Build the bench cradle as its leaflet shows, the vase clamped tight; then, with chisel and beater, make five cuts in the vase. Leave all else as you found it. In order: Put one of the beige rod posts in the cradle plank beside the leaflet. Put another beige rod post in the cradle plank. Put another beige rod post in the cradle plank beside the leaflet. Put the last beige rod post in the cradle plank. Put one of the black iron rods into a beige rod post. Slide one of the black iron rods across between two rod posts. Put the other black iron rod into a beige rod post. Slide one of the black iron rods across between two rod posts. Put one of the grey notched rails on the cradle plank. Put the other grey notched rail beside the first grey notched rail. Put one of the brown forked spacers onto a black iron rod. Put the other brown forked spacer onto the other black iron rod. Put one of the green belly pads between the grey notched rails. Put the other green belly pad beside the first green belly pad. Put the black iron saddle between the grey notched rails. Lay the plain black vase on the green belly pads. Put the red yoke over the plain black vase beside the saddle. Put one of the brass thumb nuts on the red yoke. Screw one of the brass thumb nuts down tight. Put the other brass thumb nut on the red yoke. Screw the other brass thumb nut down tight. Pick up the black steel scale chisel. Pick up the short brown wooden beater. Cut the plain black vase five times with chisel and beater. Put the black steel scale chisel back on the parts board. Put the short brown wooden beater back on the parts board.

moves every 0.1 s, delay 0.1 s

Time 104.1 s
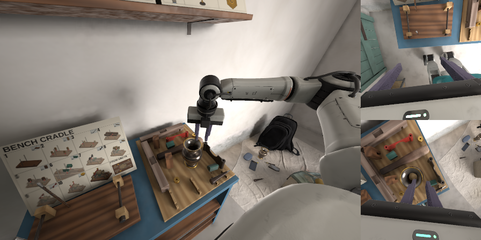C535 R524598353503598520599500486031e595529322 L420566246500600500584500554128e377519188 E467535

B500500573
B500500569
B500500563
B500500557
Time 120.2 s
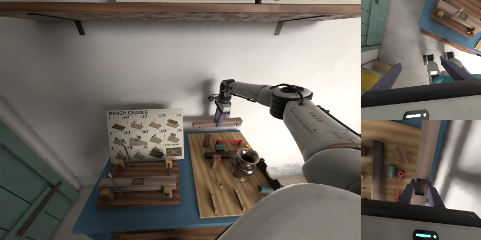C535 R561617409499599510491489599039e580539330 L420567246500600500584500554128e377519188 E467535

R487459477
R480472466499501500500
R476487458
R473498454
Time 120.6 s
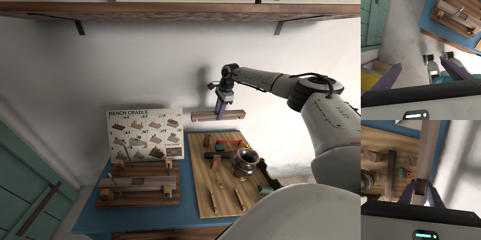C535 R557600402499599511492489599039e589532326 L420567246500600500584500554128e377519188 E467535

R473504454498500500500
R473505454
R471505454e508499494
R469505455498500501500e502498498
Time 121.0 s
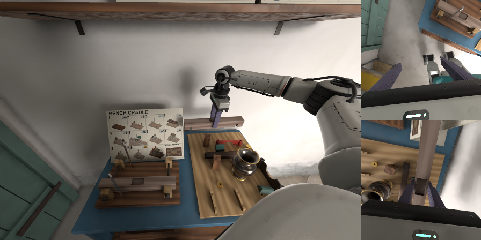C535 R544600380500600510493490599039e597533321 L420567246500600500584500554128e377519188 E467535

R467505457e495498503
R465506459498500500500
R463506461498500500500
R461506463
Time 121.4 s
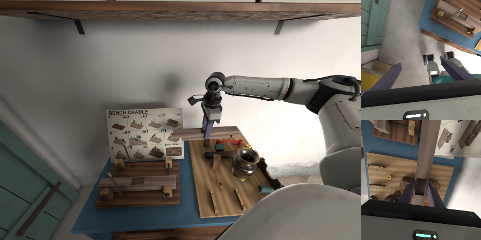C535 R529602361500600508493492599039e596532322 L420566246500600500584500554128e377518188 E467535

R459506466498500501500
R458507468e468494515
R456507471498501500500e462494516
R454506473e457496515
